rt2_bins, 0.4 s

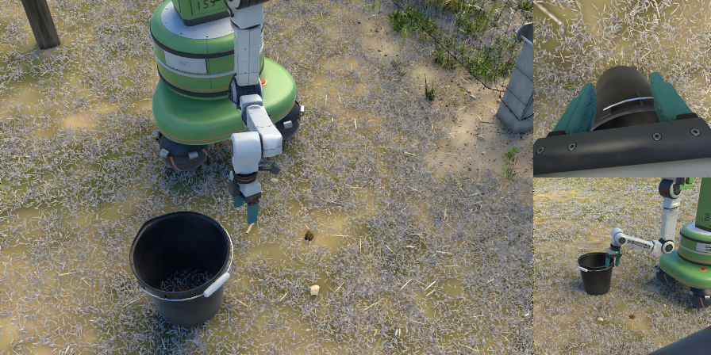R 644 -161 298, 14 -10 -99, 99 11 13, 70. Camera 1576 -503 1534, -61 27 -74, 41 91 -1

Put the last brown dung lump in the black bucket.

0 120 195 88 131 142 178 64
